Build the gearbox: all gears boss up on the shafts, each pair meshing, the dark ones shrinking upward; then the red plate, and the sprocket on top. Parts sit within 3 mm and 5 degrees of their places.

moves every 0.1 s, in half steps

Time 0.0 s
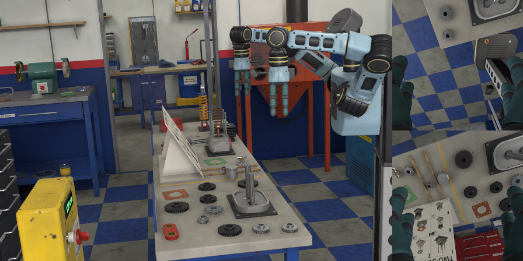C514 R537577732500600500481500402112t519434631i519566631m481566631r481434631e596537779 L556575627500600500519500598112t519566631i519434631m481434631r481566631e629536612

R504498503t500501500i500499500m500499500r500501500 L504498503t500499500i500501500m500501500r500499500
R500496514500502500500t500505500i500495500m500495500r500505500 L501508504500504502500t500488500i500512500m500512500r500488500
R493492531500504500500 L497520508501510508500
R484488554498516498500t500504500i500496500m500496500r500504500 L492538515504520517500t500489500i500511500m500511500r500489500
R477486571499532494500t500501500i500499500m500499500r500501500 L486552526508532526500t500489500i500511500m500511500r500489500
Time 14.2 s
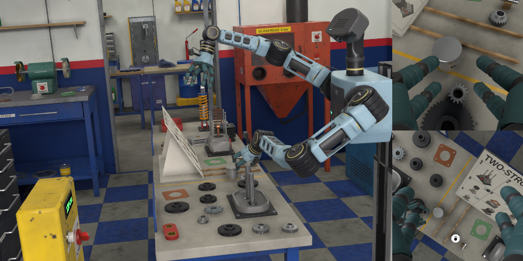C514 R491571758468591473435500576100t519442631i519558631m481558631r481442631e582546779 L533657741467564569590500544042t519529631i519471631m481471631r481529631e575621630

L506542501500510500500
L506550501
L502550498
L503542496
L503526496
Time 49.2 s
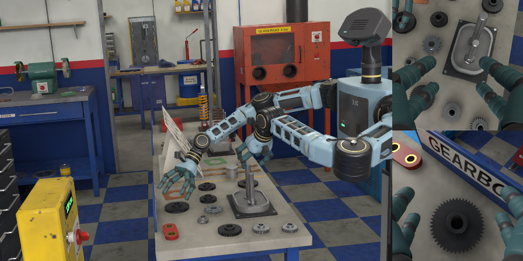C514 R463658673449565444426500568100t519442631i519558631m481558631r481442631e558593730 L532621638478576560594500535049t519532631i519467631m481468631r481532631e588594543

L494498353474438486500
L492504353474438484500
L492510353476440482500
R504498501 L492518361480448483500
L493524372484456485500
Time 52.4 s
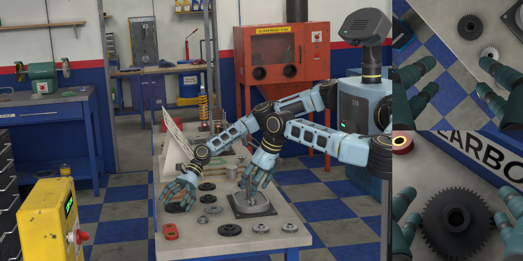C514 R463669673448564444426500568090t519448632i519553631m481553631r481446631e559602725 L529626592466591526560500580049t519532631i519467631m481468631r481532631e604589527

Rt500511500i500489500m500489500r500512500
Rt500511500i500489500m500489500r500499500
Rt500511500i500489500m500501500
Rt500510500i500489500
Rt500503500i500492500m500488501r500515501
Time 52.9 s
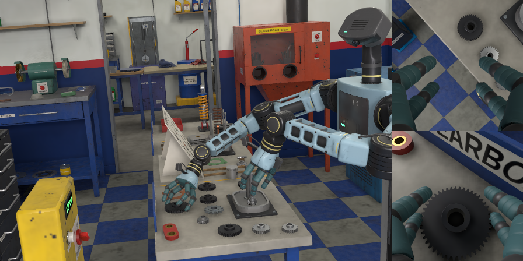C514 R463669673448564444426500568058t519464631i519537631m481550631r481446631e559602725 L529626592466591526560500580049t519532631i519467631m481468631r481532631e604589527

Rt500512498i500477496m500469497r500534498
Rt500523494i500463488m500452489r500551491
Rt500524493i500463486m500448486r500554488
Rt500511497i500483494m500454490r500548492
Rt500482504i500528507m500485499r500519499
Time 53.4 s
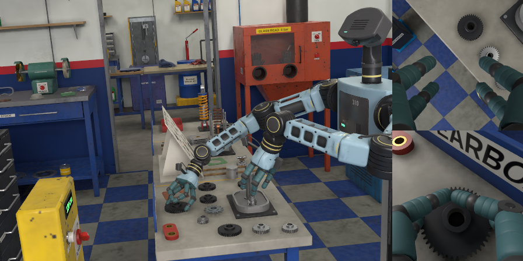C514 R463669673448564444426500568000t519487626i519501621m481547631r481450631e559602725 L529626592466591526560500580049t519532631i519467631m481468631r481532631e604589527

Ri500534510m500483499r500522499
Rm500480499r500525499
Rt500494501m500477498r500528498
Rm500474498r500530497
Rm500471497r500533496
Rm500469496r500536495
Rm500466496r500538495
Rm500463495r500540493
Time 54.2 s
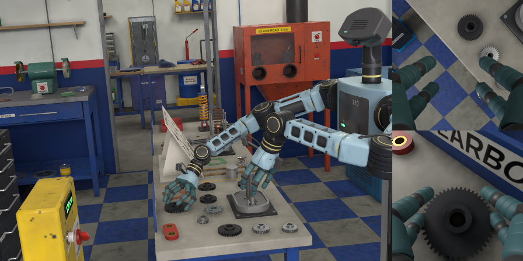C514 R463669673448564444426500568053t519465631i519534631m481549631r481451631e559602725 L529626592466591526560500580049t519532631i519467631m481468631r481532631e604589527

Rm500461494r500543492
Rm500459493r500545491
Rm500456491r500547490
Rm500454490r500549489
Rm500452489r500551488
Rm500450488r500552487
Rm500449488r500554487
Rm500447487
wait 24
R504488501e496488501
R504472501e495476509
R506444501500498500500e497460522
R512414500500494500500e501444535
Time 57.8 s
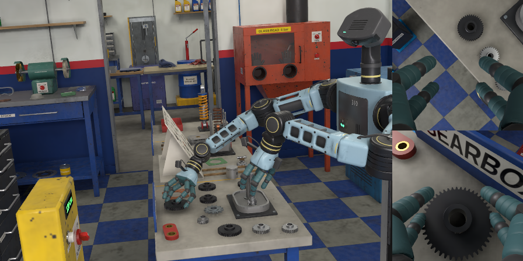C514 R463665673448564444426500567053t519465631i519534631m481548631r481451631e558599726 L529626592466591526560500580049t519532631i519467631m481468631r481532631e604589527

R528392502500484500500e507436548
R546378503500472500500e514434555
R564376504500458500500
R580380504500446500500
R594392504500438500500
